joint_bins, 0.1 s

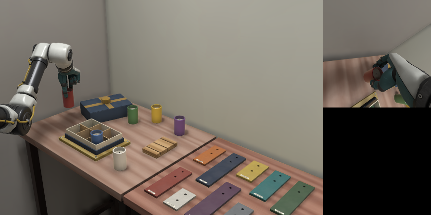R joints 60 -6 71 4 -88 -10, 698 -158 145, 0 0 -100, 97 25 0, 38, tips 15 19 124, 24 72 126, 6 73 125, -10 41 59, -21 40 54. Torso joints 249. Base. Camera -662 -854 758, 89 20 -42, 22 -98 0

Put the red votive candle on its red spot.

123 137 141 137 120 127 63 128 128 128 128 128 128 128 128 128 128 128 128 128 128 127 128 128 128 128
